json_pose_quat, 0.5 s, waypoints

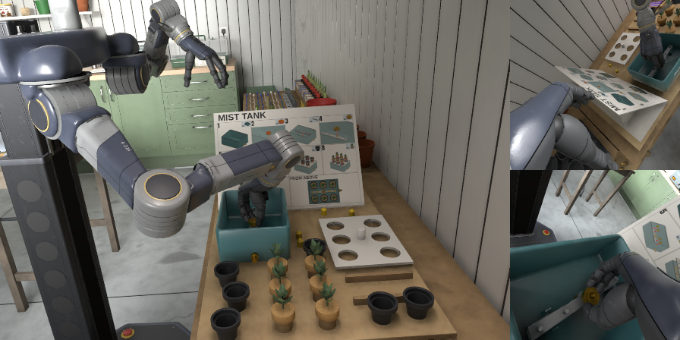R 435 -89 67, 1 0 -100, -60 80 0, 21, tips 14 28 124, 24 64 125, 6 64 124, -10 40 61, -21 39 55. L 301 226 361, 0 0 -100, -92 40 0, 96, tips 15 12 123, 21 -106 124, 4 -106 125, -13 -107 122, -28 -104 102. Base. Camera 477 -1002 560, -3 93 -37, 100 1 -6
{"right": {"position": [0.435, -0.089, 0.067], "rotation": [0.004, -0.315, 0.949, 0.001], "gripper": 0.021, "thumb": [0.014, 0.028, 0.124], "index": [0.024, 0.064, 0.125], "middle": [0.006, 0.064, 0.124], "ring": [-0.010, 0.040, 0.061], "little": [-0.021, 0.039, 0.055]}, "left": {"position": [0.301, 0.226, 0.361], "rotation": [0.001, 0.550, -0.835, 0.000], "gripper": 0.096, "thumb": [0.015, 0.012, 0.123], "index": [0.021, -0.106, 0.124], "middle": [0.004, -0.106, 0.125], "ring": [-0.013, -0.107, 0.122], "little": [-0.028, -0.104, 0.102]}, "base": [0.000, 0.000, 0.000]}

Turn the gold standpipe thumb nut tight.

{"right": {"position": [0.434, -0.089, 0.068], "rotation": [0.004, 0.048, 0.999, 0.001], "gripper": 0.005, "thumb": [0.022, 0.073, 0.101], "index": [0.020, 0.041, 0.116], "middle": [0.005, 0.045, 0.115], "ring": [-0.010, 0.041, 0.057], "little": [-0.021, 0.040, 0.052]}, "left": {"position": [0.300, 0.226, 0.361]}}
